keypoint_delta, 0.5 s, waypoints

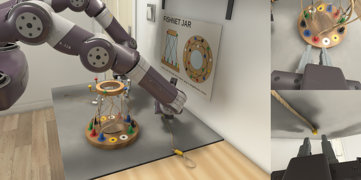R 121 449 779, 1 61 79, -100 0 1, 28. L -49 390 806, -8 73 -68, -99 2 13, 23. Base. Camera 487, 0 42 91, 100 0 0

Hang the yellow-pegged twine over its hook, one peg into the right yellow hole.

R501516500497499501497500500 L500500500500500500500500500 B500500500
